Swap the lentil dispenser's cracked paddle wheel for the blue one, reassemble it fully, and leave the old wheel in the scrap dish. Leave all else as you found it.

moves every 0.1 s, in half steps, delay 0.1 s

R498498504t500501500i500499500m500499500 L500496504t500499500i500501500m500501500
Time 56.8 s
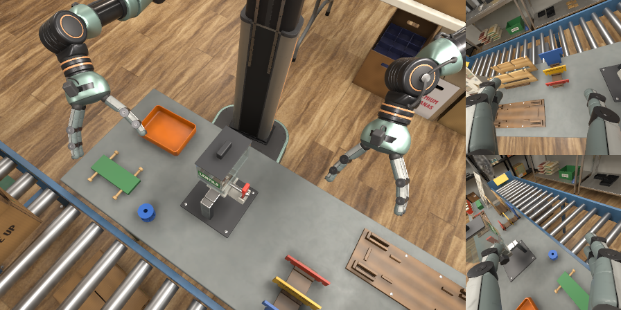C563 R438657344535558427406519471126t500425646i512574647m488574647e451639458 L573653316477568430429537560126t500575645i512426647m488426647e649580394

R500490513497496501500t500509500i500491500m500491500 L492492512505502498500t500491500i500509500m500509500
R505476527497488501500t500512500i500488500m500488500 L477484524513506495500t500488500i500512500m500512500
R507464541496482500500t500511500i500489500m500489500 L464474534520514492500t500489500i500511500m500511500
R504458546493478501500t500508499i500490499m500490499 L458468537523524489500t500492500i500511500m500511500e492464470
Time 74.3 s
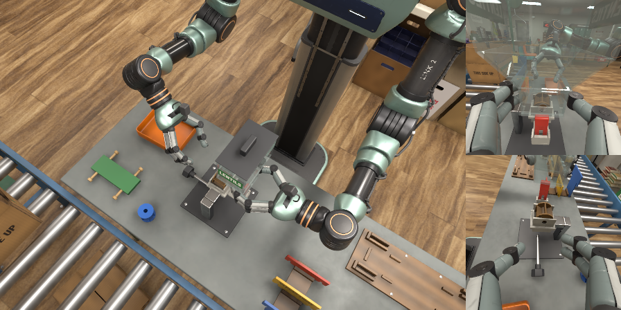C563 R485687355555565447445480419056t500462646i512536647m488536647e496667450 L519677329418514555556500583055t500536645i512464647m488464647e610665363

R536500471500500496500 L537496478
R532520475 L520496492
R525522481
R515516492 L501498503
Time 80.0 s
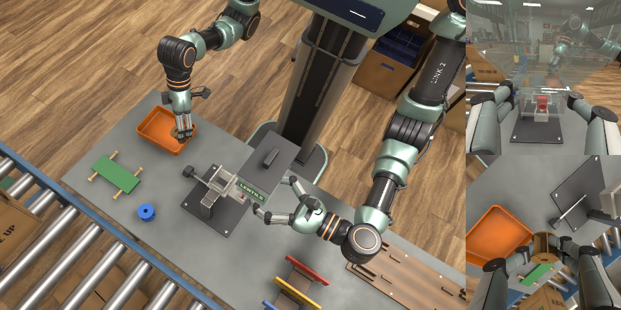C563 R471700378496594467537470412016t500483644i512514645m488518646e514670462 L525677325418514556556500583055t500536645i512464647m488464647e614664361

R470516543498480532500
R471516541498480532500
R471516541500478533500
R471518541500480533500
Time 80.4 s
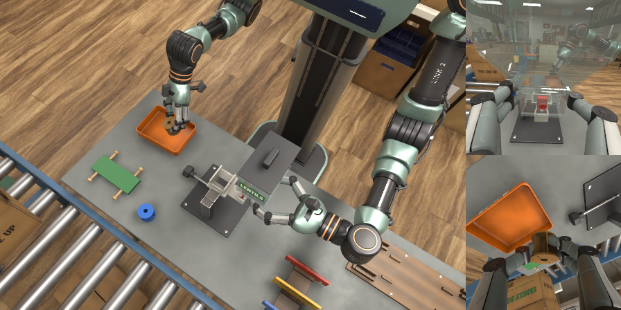C563 R463704388477590464559483421015t500483644i512513645m488518646e515668479 L525677325418514556556500583055t500536645i512464647m488464647e614664361

R471524541498480532500
R473528538498482528500t500507498
R483536525499488520500
R494538513
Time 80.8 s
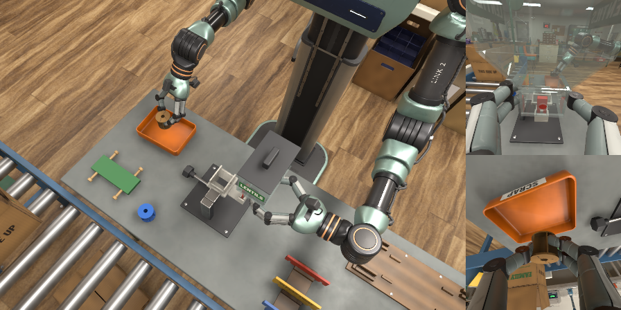C563 R457710396463584459572497430015t500483644i512513646m488518646e515663491 L525677325418514556556500583055t500536645i512464647m488464647e614664361

R500522504t500506498
R502506501
Rm500492497
hold
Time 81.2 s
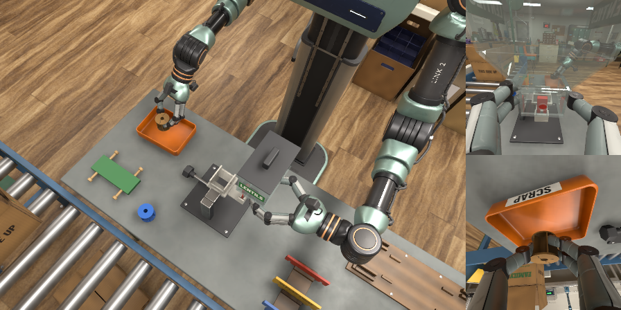C563 R456714397462583459572499431015t500483645i512513646m488518646e516663491 L525677324418514556556500583055t500536645i512464647m488464647e614664361

R503500504
R502514501501500503500 L501498503
R502530501505500504500
R500536500505500503500
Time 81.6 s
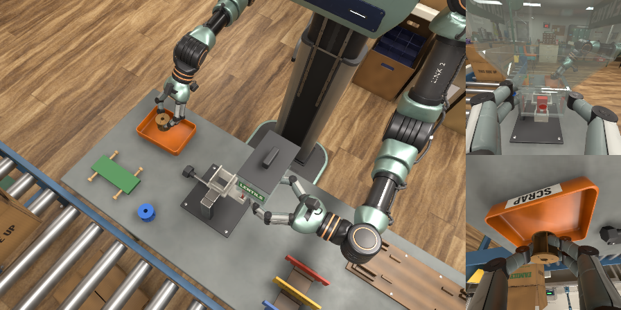C563 R456717397461583459572500431015t500483645i512513646m488517646e519664489 L525677325418514556556500583055t500536645i512464647m488464647e614664361

R500536500504500502500
R502530501
R501524503t500505498m500494498
R501510503t500502499m500498499
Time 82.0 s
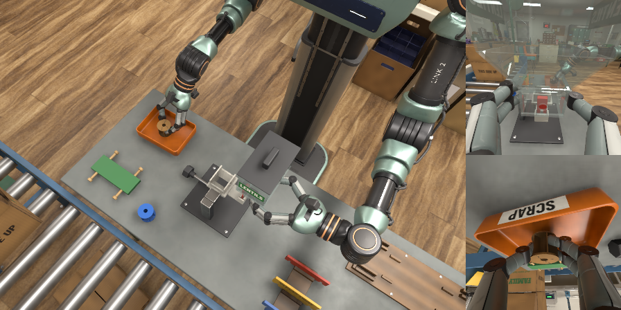C563 R456724397460583462572502431015t500483645i512513646m488517646e520665487 L525677325418514556556500583055t500536645i512464647m488464647e614664361

Rt500499500i500501500m500501500
R502498501502500501500t500498500i500503500m500502500
Rt500497500i500504500m500503500
Rt500496500i500506500m500504500
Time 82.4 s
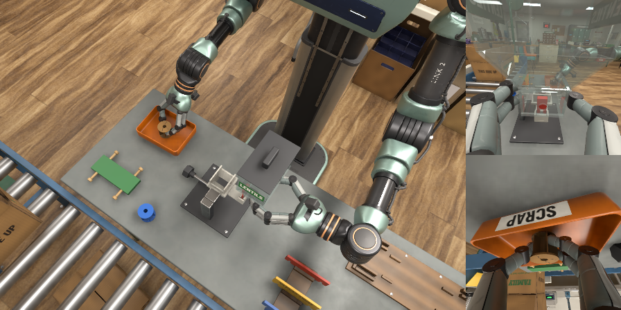C563 R456725397460583462572503431018t500481645i512514645m488519646e521665486 L525677325418514556556500583055t500536645i512464647m488464647e614664361

Rt500487500i500518501m500513500
Rt500487501i500518501m500514500
Ri500513501
Rm500504500
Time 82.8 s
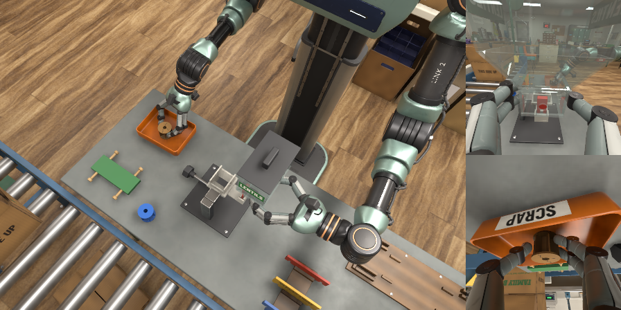C563 R456725397460583462572503431044t500469645i512530646m488531646e521665486 L525677325418514556556500583055t500536645i512464647m488464647e614664361

Rt500498500
hold
R501496503t500495500i500504500m500503500
R503480504t500494500i500505500m500504500
R504460502t500495500
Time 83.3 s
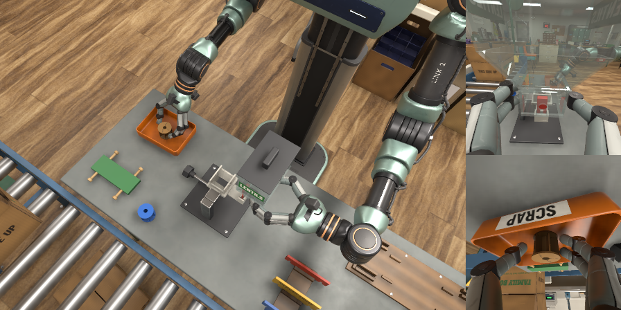C563 R456724397460583462572503431055t500463646i512535647m488535646e521665487 L525677325418514556556500583055t500536645i512464647m488464647e614664361

R503442490497496501500i500503500
R502440472497492501500
R497460441497486501500
R495486413495482502500
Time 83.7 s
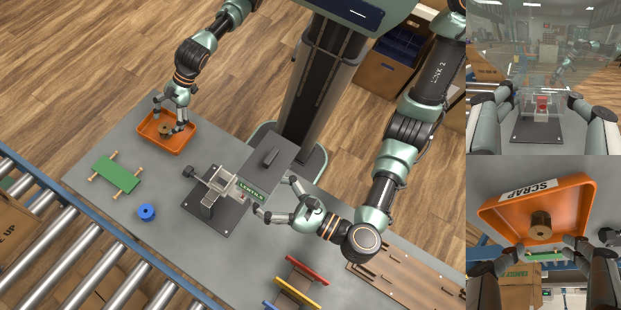C563 R457714392461583459575503434059t500461646i512538647m488537646e520665486 L525677325418514556556500583055t500536645i512464647m488464647e614664361

R493498401495480502500
R493498401495478502500
R493498405495478502500
R494498408493480501500
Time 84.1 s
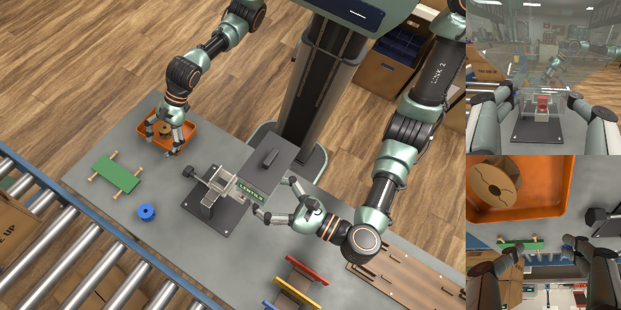C563 R455713371467581451584502446060t500461646i512538647m488537646e518670468 L525677324418514556556500583055t500536645i512464647m488464647e614664361

R493498405493480501500
R493498405495480502500
R494498408495480502500
R495498415495480502500
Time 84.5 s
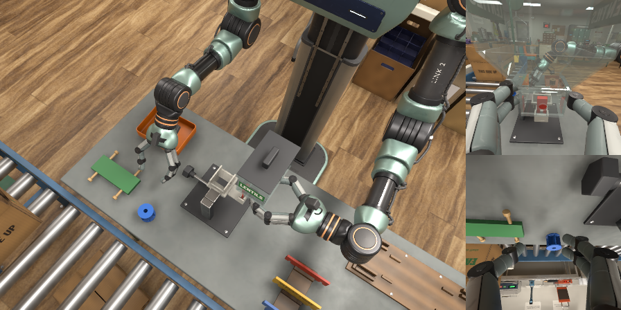C563 R453713347475578442592501461060t500461646i512538647m488537646e512669447 L525677325418514555556500583055t500536645i512464647m488464647e614664361

R496496436495484502500
R496496458496490500500
R500496482
hold
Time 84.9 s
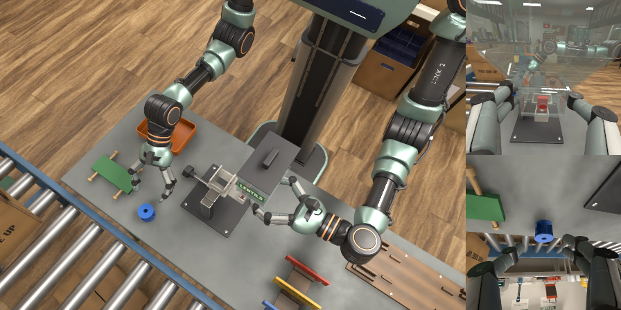C563 R452713336480576439595500469060t500461646i512538647m488537646e508667439 L525677325418514556556500583055t500536645i512464647m488464647e614664361

R501498503
hold
R500502500t500503500i500497500m500497500
R497516492t500504500
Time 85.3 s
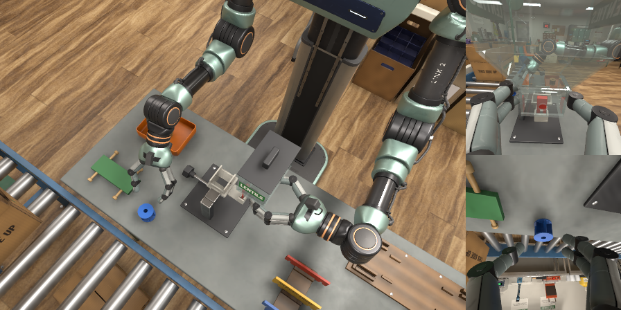C563 R452713336480576438595500469059t500461646i512538647m488537646e508667439 L525677325418514556556500583055t500536645i512464647m488464647e614664361

R495530482t500503500
R493540477t500505500i500496500m500497500
R493544474t500501500i500499500m500499500
R493542477
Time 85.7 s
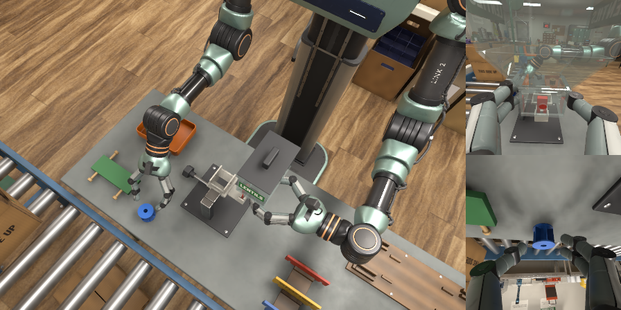C563 R450722331480576438595500469051t500466646i512534647m488534646e505665433 L525677325418514556556500583055t500536645i512464647m488464647e614664361

R497532483502500501500m500501500
R499516493t500499500
hold
R501498503
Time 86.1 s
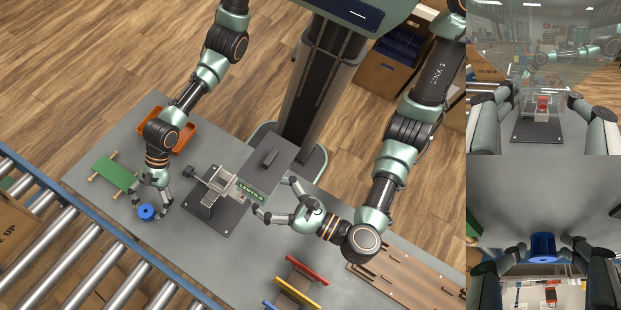C563 R449727328480577439595500469052t500465646i512534647m488534646e503664429 L525677325418514556556500583055t500536645i512464647m488464647e614664361

Rt500504500i500496500m500496500
Rt500505500i500495500m500495500
Rt500505500i500495500
Rt500505500i500495500m500495500
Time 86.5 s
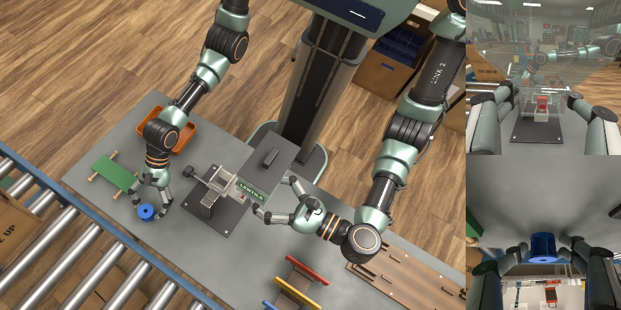C563 R449727328480577439595500469045t500469646i512530647m488531646e503663429 L525677325418514556556500583055t500536645i512464647m488464647e614664361

Rt500505500i500495500m500495500
Rt500505500i500495500
Rt500505500i500495500m500495500
Rt500505500i500495500m500496500
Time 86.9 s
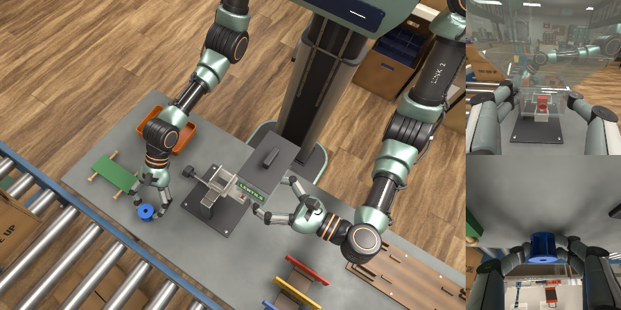C563 R449727328480577439595500469034t500475646i512525647m488526646e503663429 L525677325418514556556500583055t500536645i512464647m488464647e614664361

Rt500505500i500495500m500496500
Rt500505500i500495500m500496500
Rt500505500i500495500m500496500
Rt500505500i500495500m500496500
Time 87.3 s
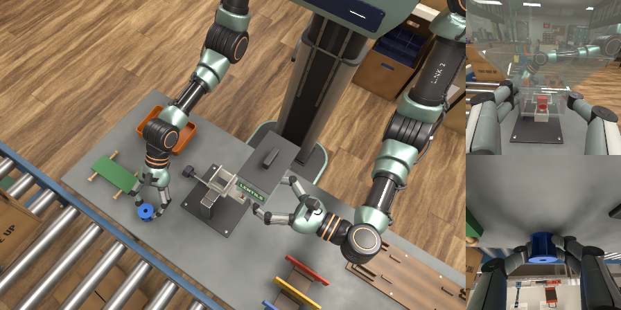C563 R449727328480577439595500469024t500480646i512520647m488521647e503663429 L525677325418514556556500583055t500536645i512464647m488464647e614664361

Rt500501499i500499499m500501500
Rt500506498i500495498m500497499
Rt500511496i500491497m500493498
Rt500514494i500488496m500490497
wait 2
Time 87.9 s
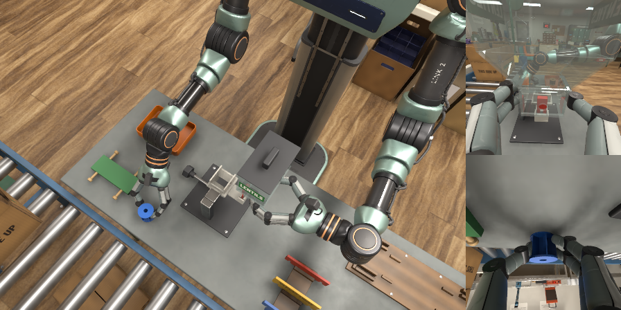C563 R449727328480577439595500469022t500480646i512521647m488519646e503663429 L525677325418514556556500583055t500536645i512464647m488464647e614664361

Rt500514495
hold
hold
R499482502501504494500
R499460502504510487500
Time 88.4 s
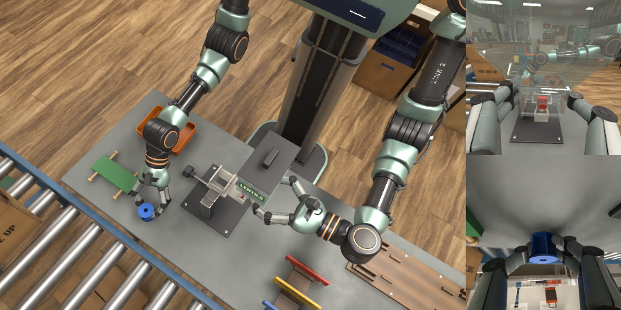C563 R449727328480577439595500469022t500480645i512521647m488518646e503663429 L525677325418514556556500583055t500536645i512464647m488464647e614664361

R500436500507516481500
R500422500508520475500
R500414500509522471500
R502414501510522469500
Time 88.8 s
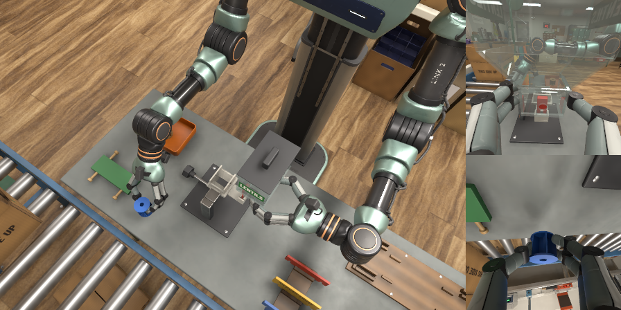C563 R449710328487584447588485455021t500481645i512521647m488517645e501662426 L525677325418514556556500583055t500536645i512464647m488464647e614664361

R511434505509522471500
R522452510512522470500
R531468513512522470500
R536474513509522471500
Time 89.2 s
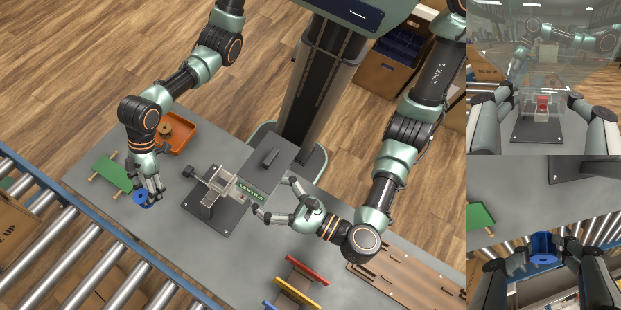C563 R454700330498589455574471439022t500480645i512521647m488517645e498659422 L525677325418514556556500583055t500536645i512464647m488464647e614664361

R539478517510524469500
R537478516510522469500
R537478516510522469500
R537480516510522469500
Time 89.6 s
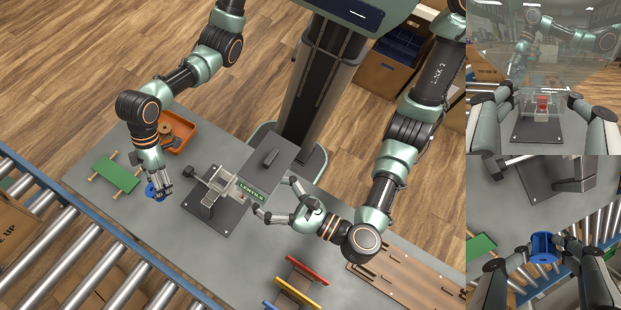C563 R462695333511591461554462425022t500480645i512521647m488517645e499659421 L525677325418514556556500583055t500536645i512464647m488464647e614664361

R537480516509522471500
R538478518510522469500
R538478518512522470500
R536480517512522470500
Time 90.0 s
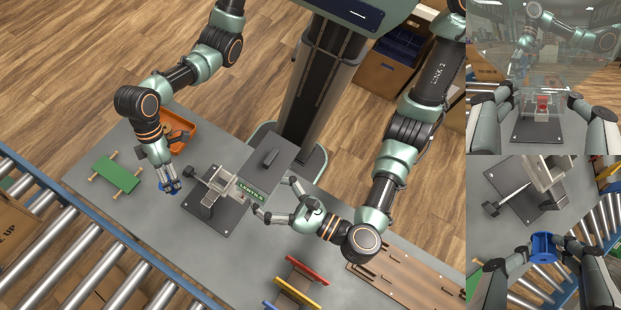C563 R470691336525590465531458415022t500480645i512521647m488517645e499659421 L525677325418514556556500583055t500536645i512464647m488464647e614664361

R537480516509522471500
R536480517510524469500
R536480517510522469500
R536480517509522471500
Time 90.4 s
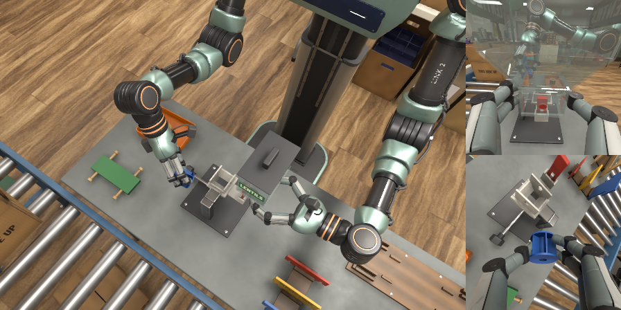C563 R479687339538586466507461408022t500480645i512521647m488517645e499659423 L525677325418514556556500583055t500536645i512464647m488464647e614664361

R538480518509522471500
R538480518510522469500
R536480517510522469500
R536480517510522469500
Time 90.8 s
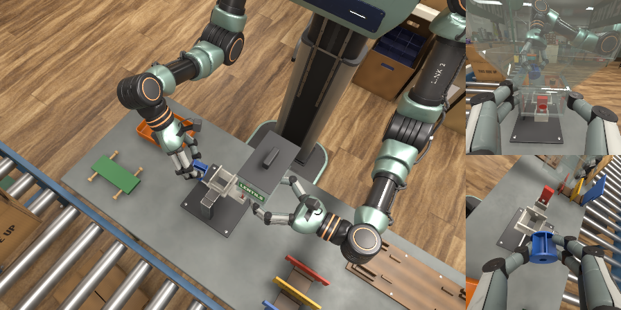C563 R487683342551579465483469406022t500480645i512521647m488517645e500661426 L525677325418514556556500583055t500536645i512464647m488464647e614664361

R537484516510522469500
R534490512510522469500
R531500504510524469500
R529512496509524471500
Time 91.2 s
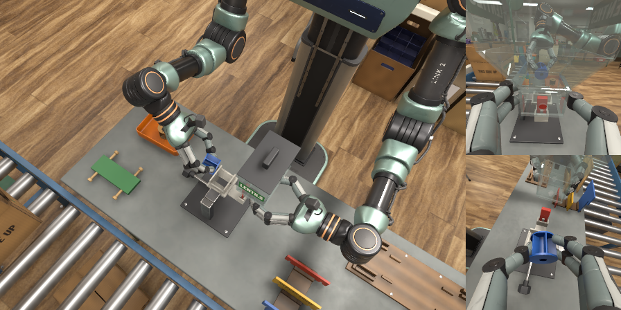C563 R494681344560570461464481409022t500480645i512521647m488517645e501663430 L525677325418514556556500583055t500536645i512464647m488464647e614664361

R525518490509522471500
R521518488509520473500
R518516491506516478500
R512512494504510487500
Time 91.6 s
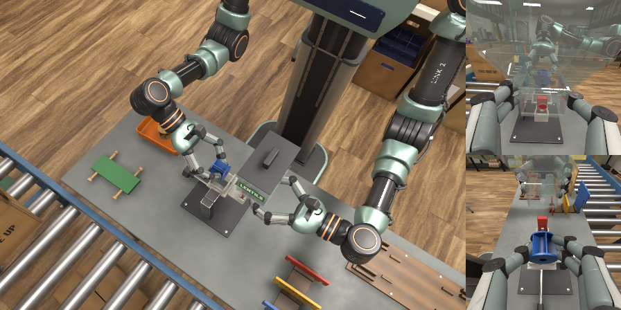C563 R499685342567560456447496415022t500480645i512521647m488517645e503665432 L525677325418514556556500583055t500536645i512464647m488464647e614664361

R507508499
R502504501499502497500
R501504503
hold
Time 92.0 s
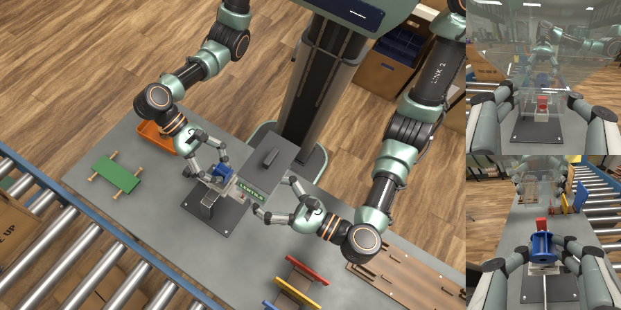C563 R500687341568557454444500417022t500480645i512521647m488517645e504665433 L525677325418514556556500583055t500536645i512464647m488464647e614664361

hold
hold
R503500504500496500500
R502502505500494500500
R503506504
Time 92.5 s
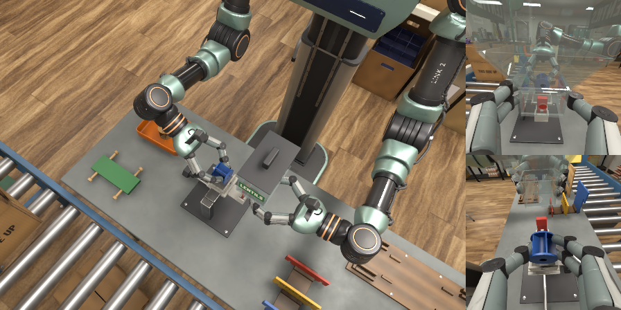C563 R500687341569557455446500416022t500480645i512521647m488517645e504665433 L525677325418514556556500583055t500536645i512464647m488464647e614664361

R501510503
R501520503
R500528504
R501530503
